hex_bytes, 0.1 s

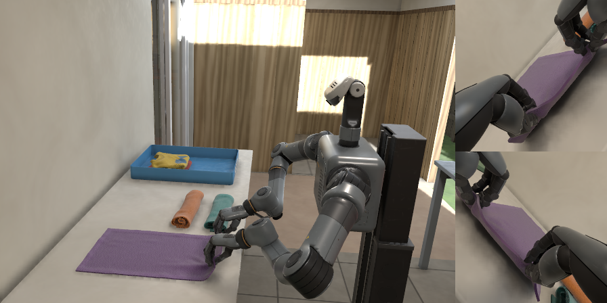R 0 757 1340, -36 93 4, -92 -34 -17, 0, tips 15 44 121, 24 54 124, 6 54 124, -13 49 121. L -22 758 1170, -35 94 3, 87 33 -37, 0, tips 16 -41 122, 24 -56 125, 6 -54 124, -13 -50 121. Base. Camera 1605, 1 30 95, 100 -3 0

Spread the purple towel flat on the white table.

7FF8167F78C983480EFFF8008008008008008008008008008008008007FD7F97FB73A837802FFF800800800800800800800800800800800800800800800
